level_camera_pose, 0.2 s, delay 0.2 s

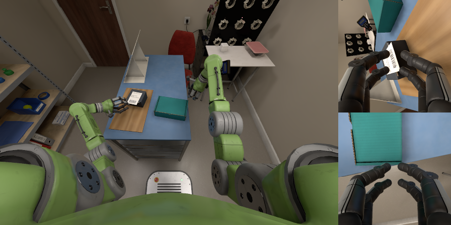R 153 579 508, -25 97 5, 19 0 98, 12, tips 18 -14 147, 18 14 147, -18 14 146, -18 -14 147. L -297 626 467, 73 47 50, -38 88 -27, 19, tips 18 18 146, 18 -17 146, -18 -18 146, -18 18 146. Base. Head 0 57. Camera 1570, 0 84 54, 100 0 0
R538645377475597505519500598012t500500500i500500500m500500500r500500500 L426657367573547550462588473019t500500500i500500500m500500500r500500500 B500500500 E500500

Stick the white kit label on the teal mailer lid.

Rt500499499 L432662371573547550462588473022t500501500i500498500m500499500r500501500
